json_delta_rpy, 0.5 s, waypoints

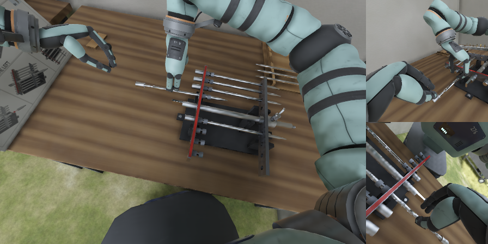R 478 -92 108, 14 -5 -99, -86 48 -15, 17, tips 13 25 104, 17 54 106, 4 54 106. L 508 61 164, -35 -53 -77, -70 69 -16, 3, tips 13 -32 105, 17 -47 106, 3 -47 105. Base. Camera 214 -19 413, 42 -18 -89, -24 -97 7

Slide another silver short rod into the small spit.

{"right": {"position": {"x": 8.3, "y": -101.5, "z": 21.5}, "rotation": {"roll": -2.5, "pitch": 4.9, "yaw": -33.8}, "thumb": {"thumb_x": 0.2, "thumb_y": -0.1, "thumb_z": 0.0}, "index": {"index_x": 0.0, "index_y": 0.1, "index_z": 0.0}, "middle": {"middle_x": 0.0, "middle_y": 0.1, "middle_z": 0.0}}, "left": {"position": {"x": 36.1, "y": -9.4, "z": -56.8}, "rotation": {"roll": 9.0, "pitch": 10.1, "yaw": -0.1}, "thumb": {"thumb_x": 0.8, "thumb_y": 0.0, "thumb_z": 0.0}, "index": {"index_x": 0.4, "index_y": -0.7, "index_z": -0.1}, "middle": {"middle_x": -0.3, "middle_y": 1.4, "middle_z": 0.0}}, "base": {"forward": 0.1, "left": 0.1, "turn_left": 0.0}}
